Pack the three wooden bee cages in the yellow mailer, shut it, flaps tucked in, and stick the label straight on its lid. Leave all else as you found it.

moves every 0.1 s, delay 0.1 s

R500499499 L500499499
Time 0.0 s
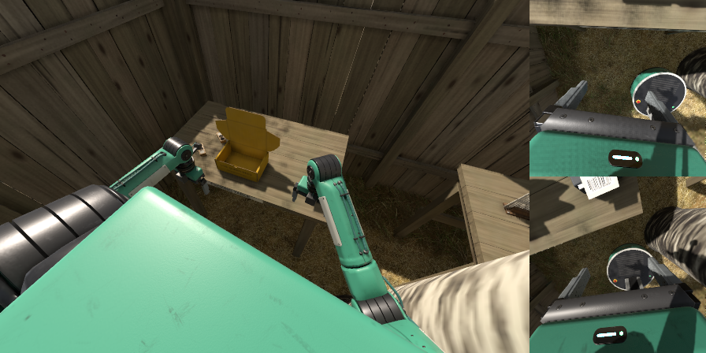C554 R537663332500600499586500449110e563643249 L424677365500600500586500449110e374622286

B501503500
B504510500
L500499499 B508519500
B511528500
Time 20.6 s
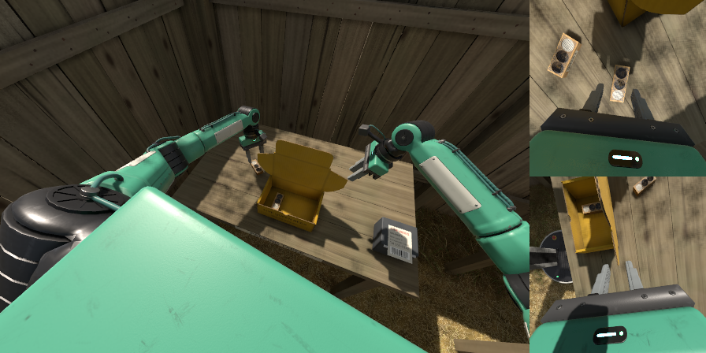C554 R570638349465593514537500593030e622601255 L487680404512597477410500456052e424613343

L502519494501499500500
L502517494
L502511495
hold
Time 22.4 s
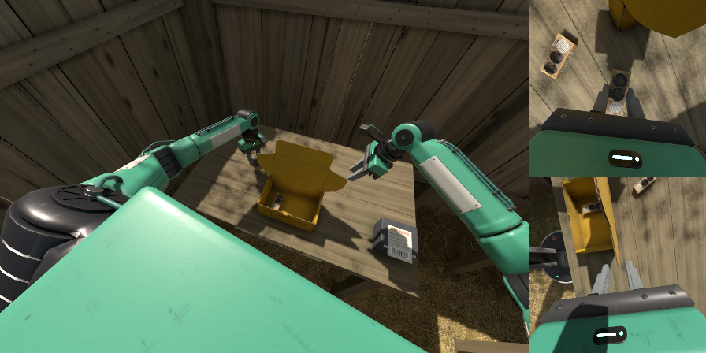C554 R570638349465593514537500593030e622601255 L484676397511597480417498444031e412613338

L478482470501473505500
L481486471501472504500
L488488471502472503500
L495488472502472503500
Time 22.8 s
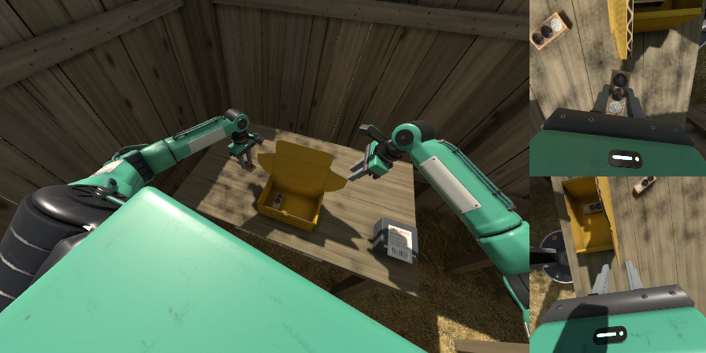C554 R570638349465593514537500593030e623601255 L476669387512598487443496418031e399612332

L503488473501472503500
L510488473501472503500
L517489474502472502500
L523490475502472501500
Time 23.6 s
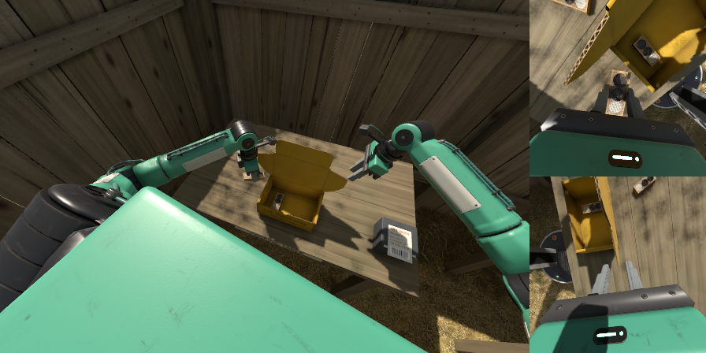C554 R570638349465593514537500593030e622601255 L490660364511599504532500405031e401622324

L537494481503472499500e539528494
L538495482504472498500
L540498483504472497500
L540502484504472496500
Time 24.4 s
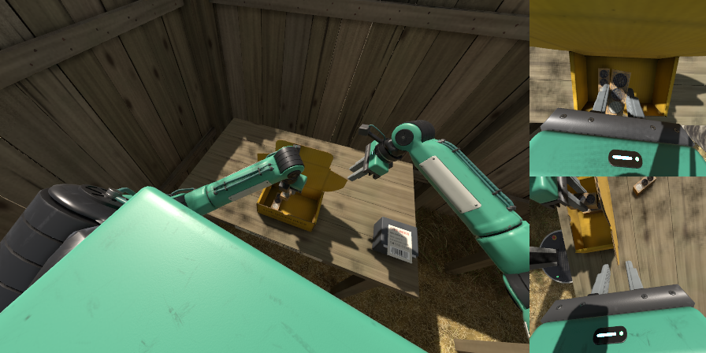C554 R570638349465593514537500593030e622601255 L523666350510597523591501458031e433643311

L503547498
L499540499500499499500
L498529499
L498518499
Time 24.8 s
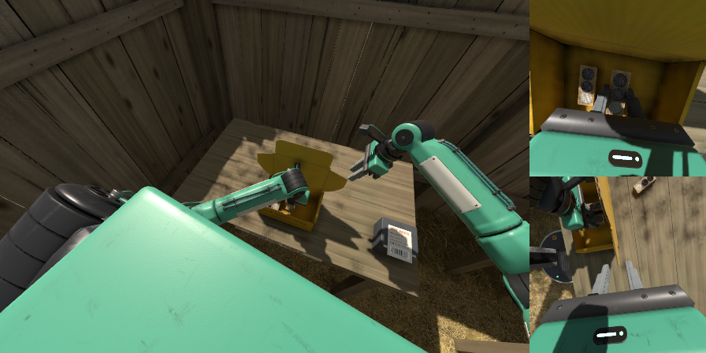C554 R570638349465593514537500593030e622601255 L525684349510597523593500462031e432646306

L499509500
hold
hold
L499498499
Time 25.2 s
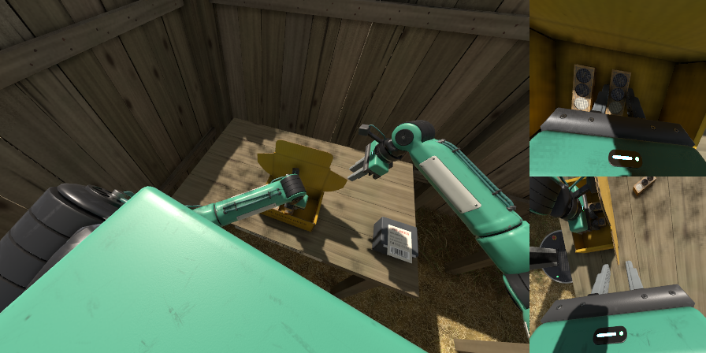C554 R570638349465593514537500593030e622601255 L525689349510597523593500462031e432646305

L499499499500500500511
L499499499
hold
hold
L500498499
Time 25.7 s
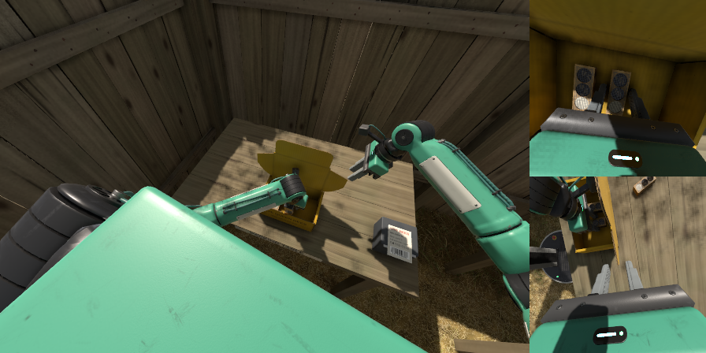C554 R570638349465593514537500593030e622601255 L525689349510597523593499462042e431646305

L500490499
L500480500
L500473500
L498468500500501500500e501494512
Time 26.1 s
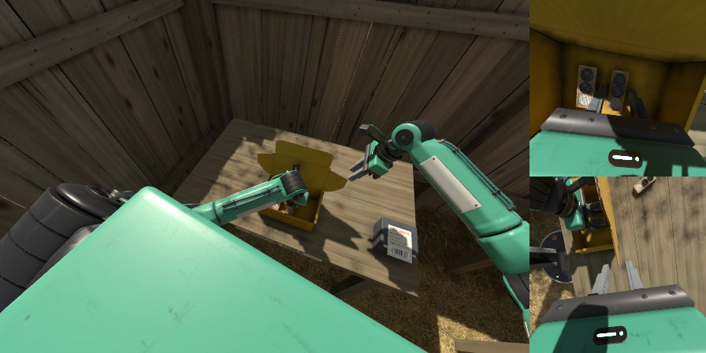C554 R570638349465593514537500593030e622601255 L525682349510597524593499462042e432646307

L489461503500505499500
L477458508499509498500
L462470514497514496500
L452484519497518494500
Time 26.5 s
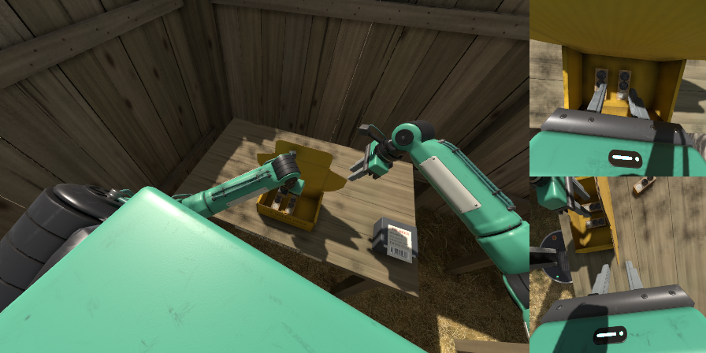C554 R570638349465593514537500593030e622601255 L518667352515597521588497453042e426642312

L448494523497520493500
L449499526498521493500
L453502532499521492500
L459504538500521491500
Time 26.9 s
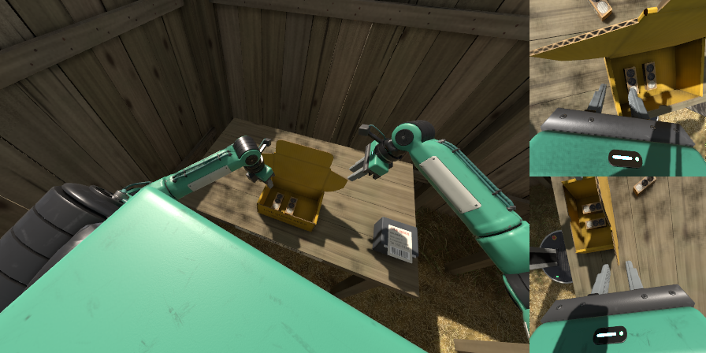C554 R570638349465593514537500593030e623601255 L493665365532594509565485426042e396627314

L467507544501520491500
L475509549502519492500
L492509553505519491500
L510509553509519489500
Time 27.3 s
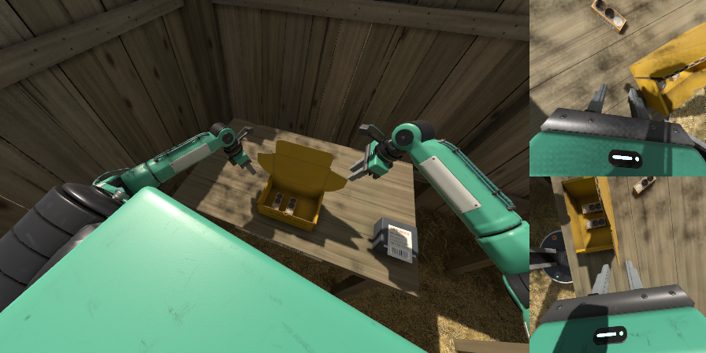C554 R570638349465593514537500593030e623601255 L483669387546589500538481410042e393620319

L532509542512518489500
L549508530514515490500
L554509521514512492500
L550511515512509493500
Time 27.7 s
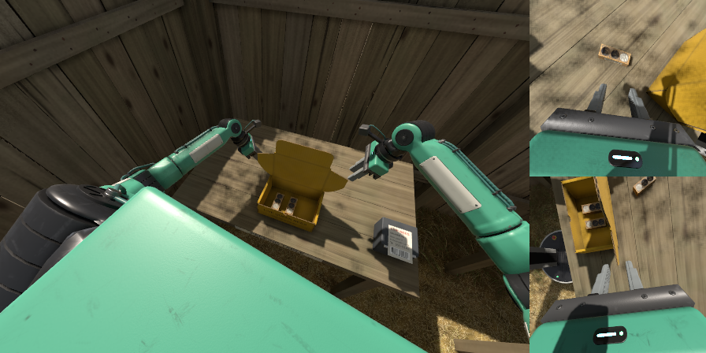C554 R570638349465593514537500593030e623601255 L497673402559581503515492402042e406624325

L537513507508505496500
L523514501
L511508499
L504502498
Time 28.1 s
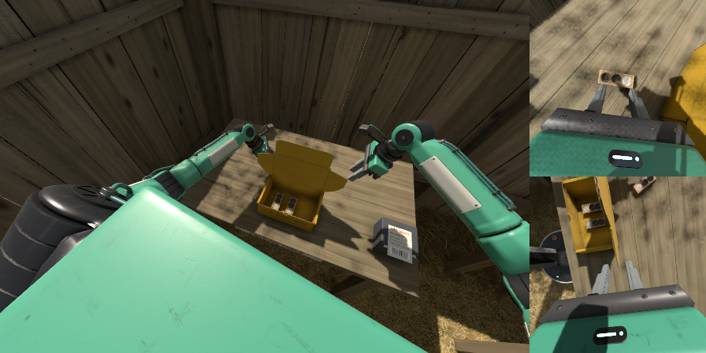C554 R570638349465593514537500593030e622601255 L511679406563578506509500400042e420629327

hold
hold
L500499498500501500540
L500499498500501500540
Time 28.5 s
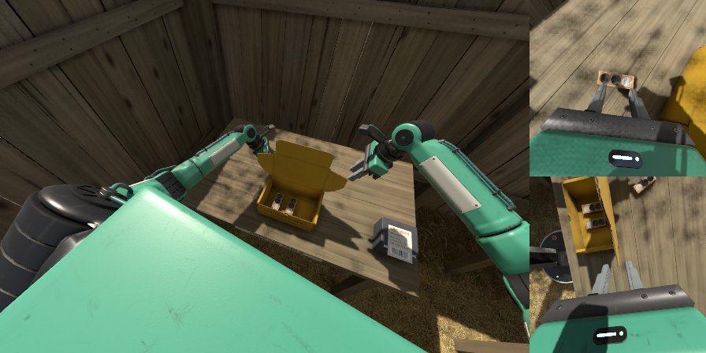C554 R570638349465593514537500593030e622601255 L511679405563578505508500400054e420629327

L500499499500500500540
L500498499500500500527
hold
hold
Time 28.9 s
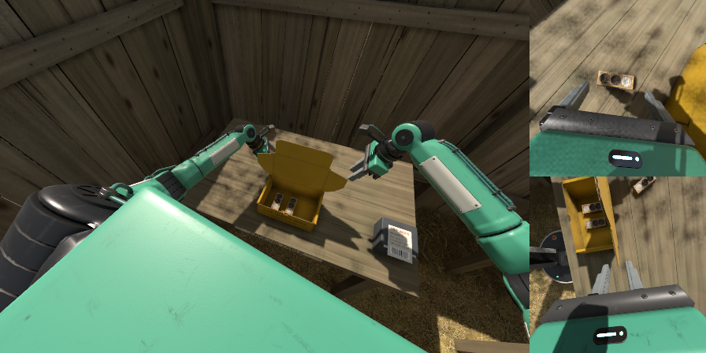C554 R570638349465593514537500593030e622601255 L511679405563578505508500400103e421629327

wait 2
L502500499
L507505501
L512511503500499500500
L515515503
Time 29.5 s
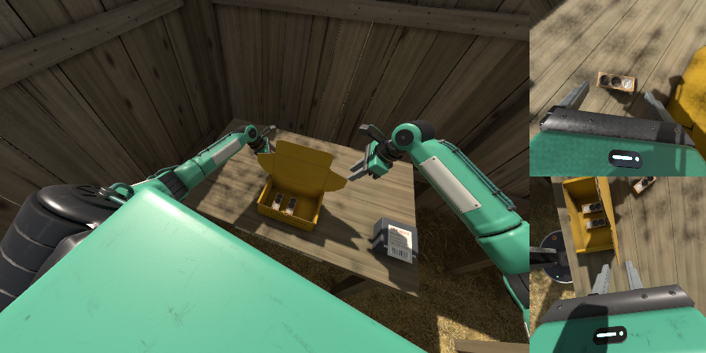C554 R570638349465593514537500593030e622601255 L513681406563578505508500400103e422629328

L515516502
L513514501
L510511500
L506506498
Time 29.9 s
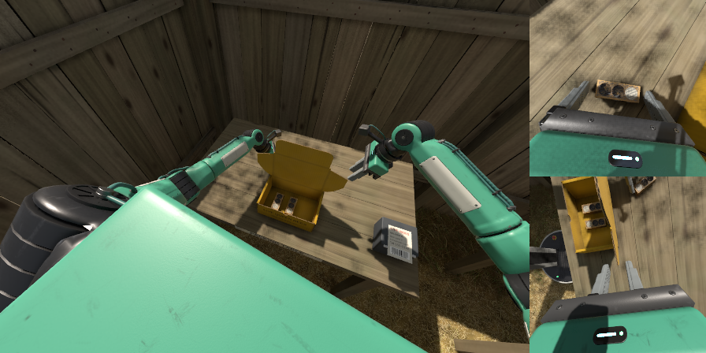C554 R570638349465593514537500593030e622601255 L519688407563578505509500400103e430630329

L502501499
L500499499
hold
L500499499500500500472
hold
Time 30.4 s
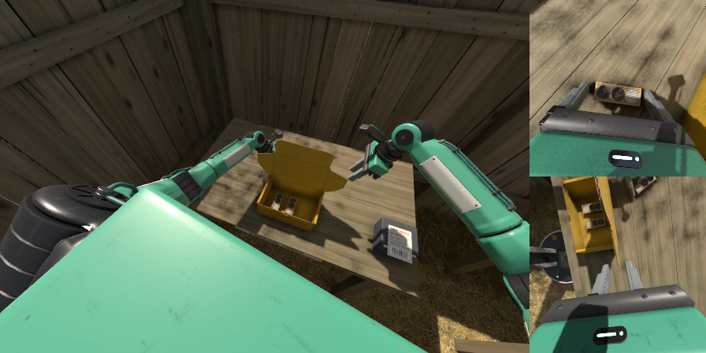C554 R570638349465593514537500593030e622601255 L520690407563578506509500400101e432630329

hold
L500498498
hold
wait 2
L500489499
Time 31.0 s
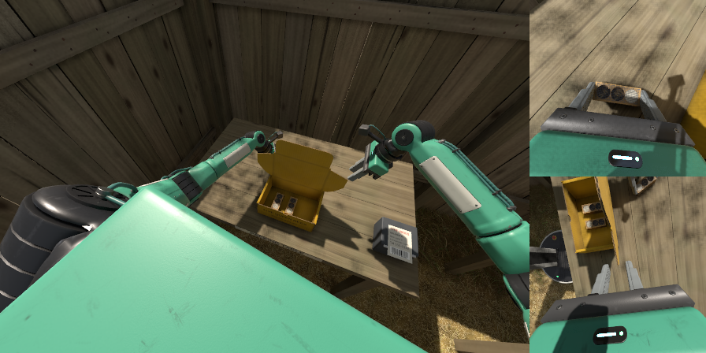C554 R570638349465593514537500593030e622601255 L520690407563578505509500400081e432631329

L498477499
L488468497500502501500
L476465494500503502500
L460472491500505503500
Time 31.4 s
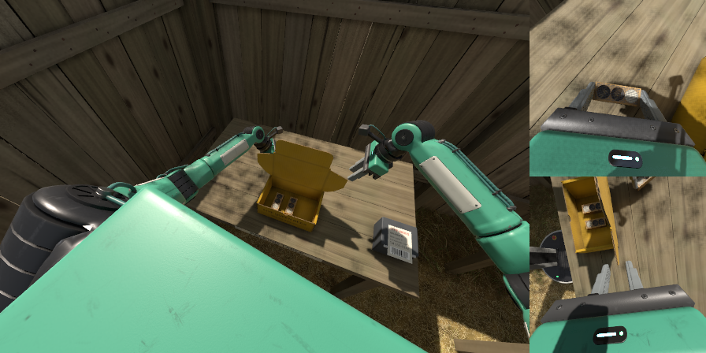C554 R570638349465593514537500593030e622601255 L518681407562578505508500400081e427629329

L447484488499506504500
L443490484499507504500
L447492477500508504500
L457490465501508504500
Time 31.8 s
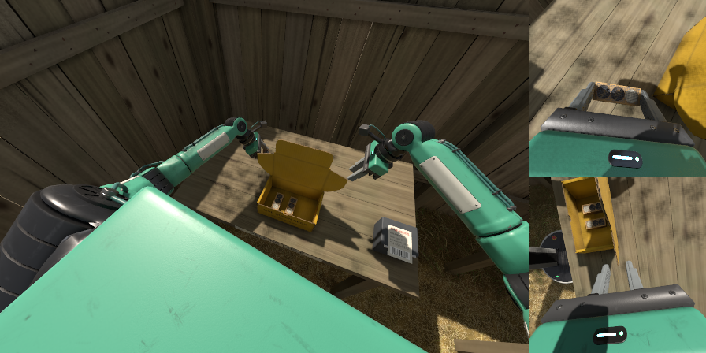C554 R570638349465593514537500593030e622601255 L494673401557582499498500400081e404623325

L468489453502507504500
L480487445503506503500
L491487441503506503500
L500487441503506503500
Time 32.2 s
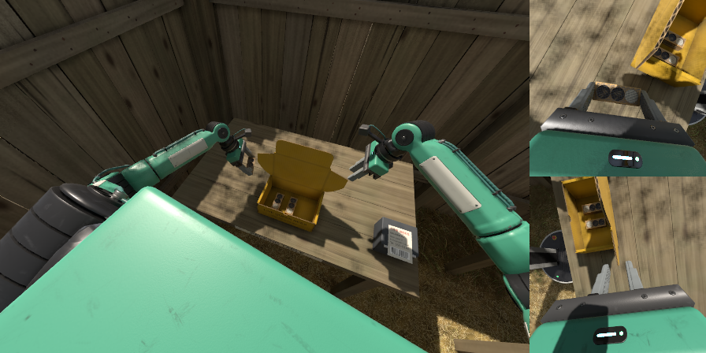C554 R570638349465593514537500593030e623601255 L482669384553585497489503401081e388618318

L507487442503506502500
L516487443502506502500
L524487446502506503500
L534488455501506504500
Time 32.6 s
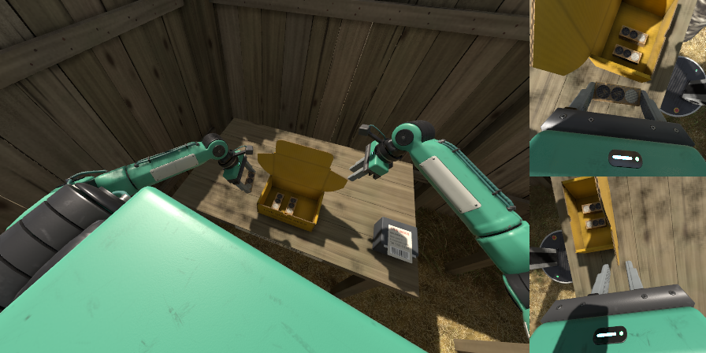C554 R570638349465593514537500593030e623601255 L486663356548588497479508403081e379614311

L544489465500506504500
L552490477500505504500e552533516
L556492486499505504500e561532519
L557495493498505503500
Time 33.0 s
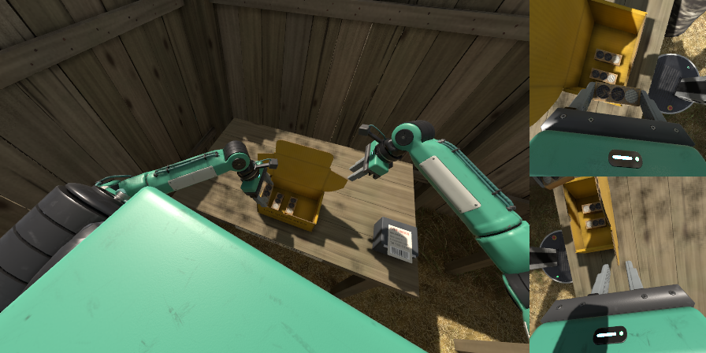C554 R570638349465593514537500593030e622601256 L506659343542591493471507405081e400627318

L558500498498504503500
L555509500498504503500
L551519499499504503500
L536535499499502502500
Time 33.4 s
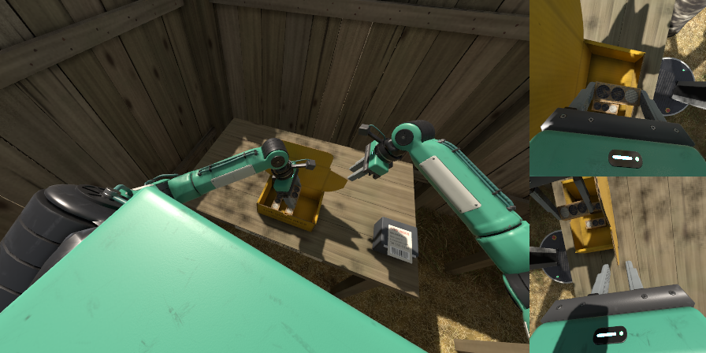C554 R570638349465593514537500593030e622601255 L531661342536592487464501407081e426633324

L520547499500501501500
L506548499
L499541499
L498531499
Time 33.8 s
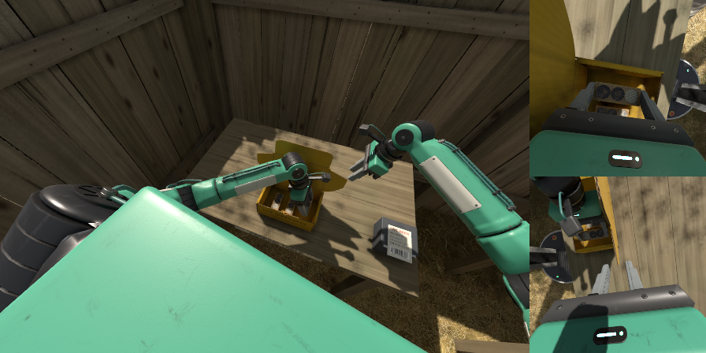C554 R570638349465593514537500593030e622601255 L539680342534593486462500407081e431637320

L499520499
L499509499500500500500
L499502499
hold
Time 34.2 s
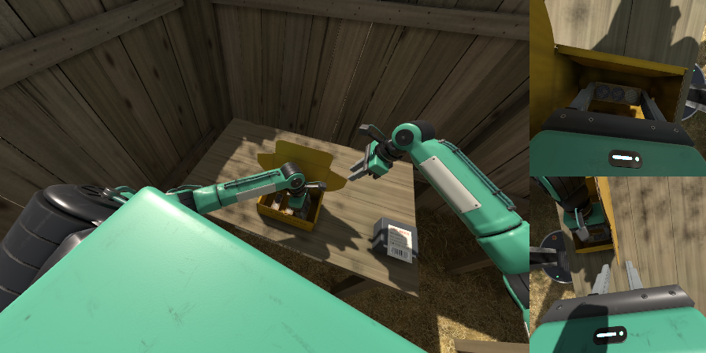C554 R570638349465593514537500593030e622601255 L539688342535593486462500407081e431638319

hold
hold
L500499500500500500511
hold
hold
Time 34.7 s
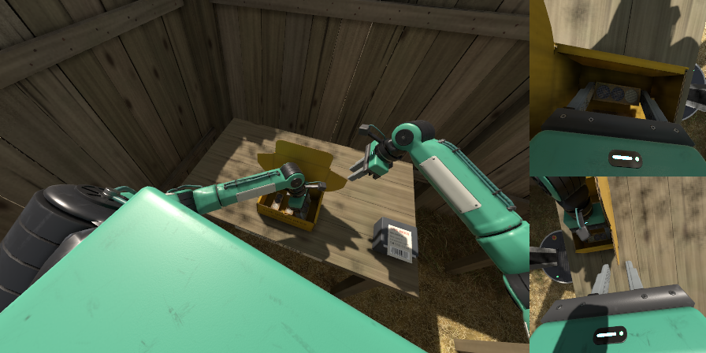C554 R570638349465593514537500593030e622601255 L539688342534593486462500407092e431638319

hold
L499497499
L499490499
L500482499
L500476499
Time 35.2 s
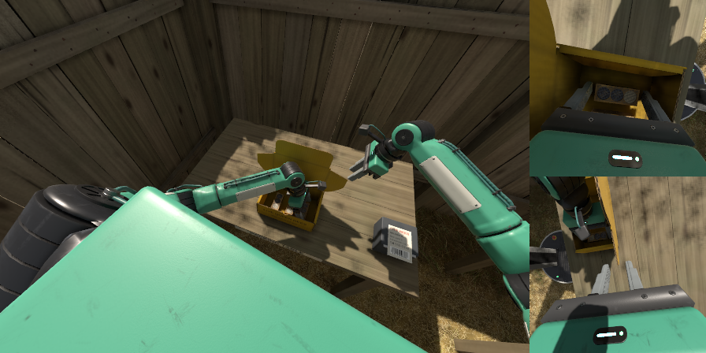C554 R570638349465593514537500593030e622601255 L539685342534593486462500407092e431638320

L499471499
L495462500e499494507
L490455500
L478455500500500499500
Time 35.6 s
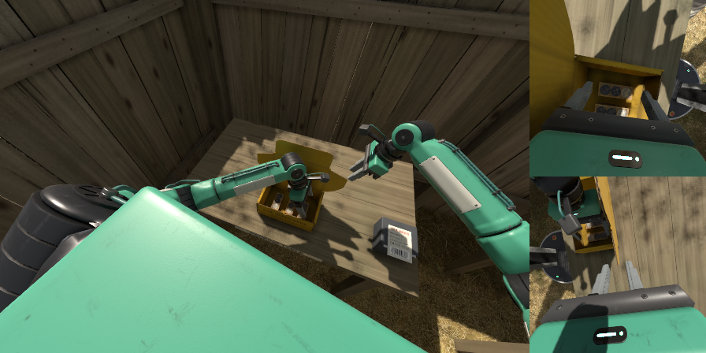C554 R570638349465593514537500593030e622601255 L538673342535593486462500407092e430636322

L466459500501500498500
L457465501501499498500
L453469504
L453472509500500498500
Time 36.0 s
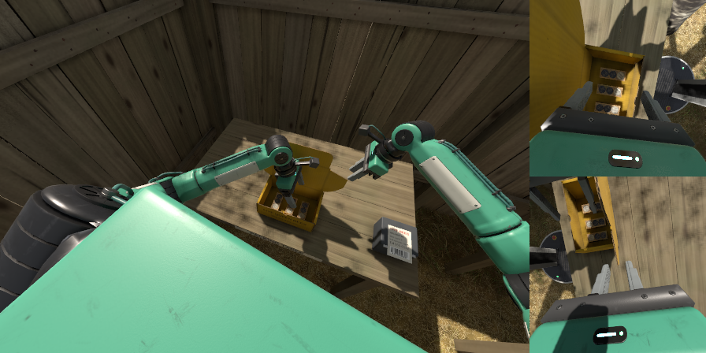C554 R570638349465593514537500593030e622601255 L522653343537592488463503407092e413628325

L453474514500500497500
L455476520500500497500
L458476527500500498500e466477499
L462479533499501498500
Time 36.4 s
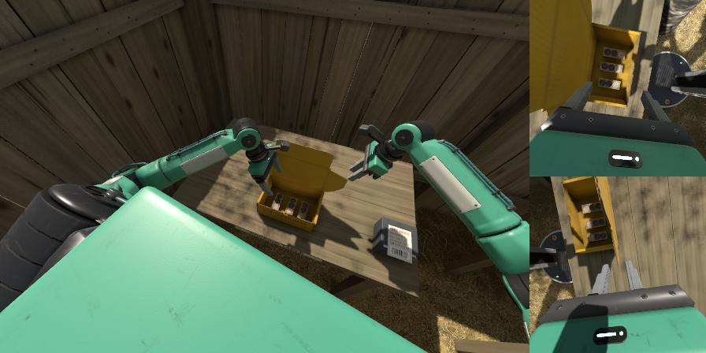C554 R570638349465593514537500593030e622601255 L504644349540591489464505407092e397619324

L467484539498501497500
L475490545498500497500
L483496548497500497500
L491504546496500498500
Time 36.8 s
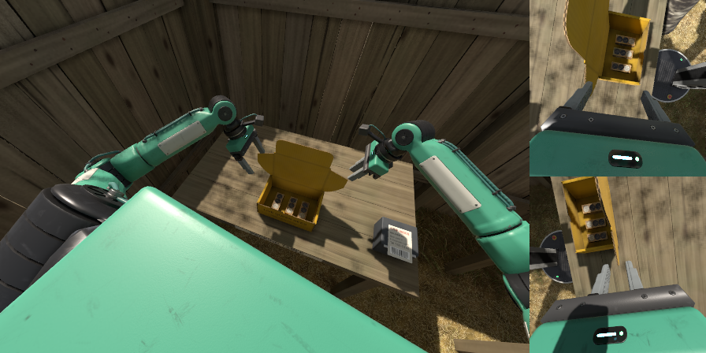C554 R570638349465593514537500593030e623601255 L489636367544589486463504407092e389611325

L498511539497500499500
L504514520499500499500
L507515503
L505509496
